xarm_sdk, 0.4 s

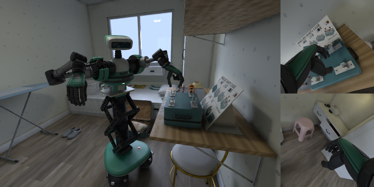R 421 -492 1115, 1 1 -100, 82 -57 0, 42, tips 15 18 125, 21 75 125, 4 76 125, -12 76 122, -28 78 109. L 591 34 1113, 1 2 -100, -82 -57 -2, 36, tips 14 -21 124, 23 -72 125, 6 -73 125, -10 -40 66, -21 -39 60. Base. Camera 1061 -703 1336, -70 64 -30, 68 73 -4
right.set_servo_cartesian([421.4, -491.5, 1115.5, 179.9, -0.8, 55.2])
right.set_gripper_position(372)
right.move_thumb(15.0, 18.3, 124.5)
right.move_index(21.0, 74.8, 124.8)
right.move_middle(4.1, 75.8, 125.0)
right.move_ring(-12.4, 76.3, 121.8)
right.move_little(-27.6, 77.8, 109.1)
left.set_servo_cartesian([591.2, 34.5, 1113.2, -178.8, 0.4, -55.5])
left.set_gripper_position(322)
left.move_thumb(14.5, -20.8, 124.2)
left.move_index(23.2, -71.9, 125.2)
left.move_middle(6.2, -72.5, 125.2)
left.move_ring(-10.1, -40.4, 66.0)
left.move_little(-21.2, -38.7, 59.9)
base.move(0.0, 0.0, 0.0)

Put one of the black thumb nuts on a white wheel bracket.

right.set_servo_cartesian([422.3, -489.8, 1115.9, 179.9, -0.6, 55.2])
right.set_gripper_position(373)
right.move_thumb(15.0, 18.7, 123.8)
right.move_index(21.0, 75.0, 124.8)
right.move_middle(4.1, 75.9, 125.0)
right.move_ring(-12.5, 76.5, 121.7)
right.move_little(-27.5, 77.6, 109.1)
left.set_servo_cartesian([592.3, 36.1, 1112.6, -178.9, 0.3, -55.5])
left.set_gripper_position(326)
left.move_thumb(14.6, -20.4, 124.2)
left.move_index(23.2, -72.4, 125.2)
left.move_middle(6.1, -72.6, 125.2)
left.move_ring(-10.2, -40.6, 66.3)
left.move_little(-20.9, -38.6, 59.9)
base.move(1.8, 1.9, 11.3)
